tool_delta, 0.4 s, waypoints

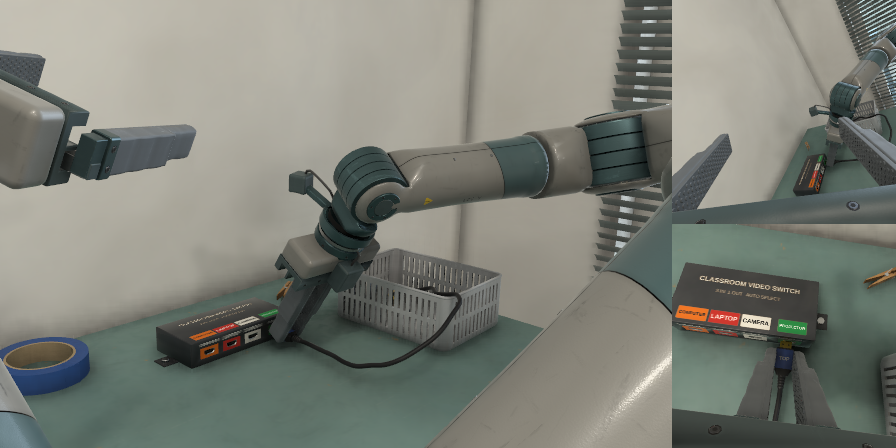R -59 369 894, -39 84 37, 69 1 72, 20. L -179 45 544, 25 7 97, 90 35 -26, 128. Camera 395, 0 24 97, 100 -2 0

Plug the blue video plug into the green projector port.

R504503499500501500491 L500500500500500500500
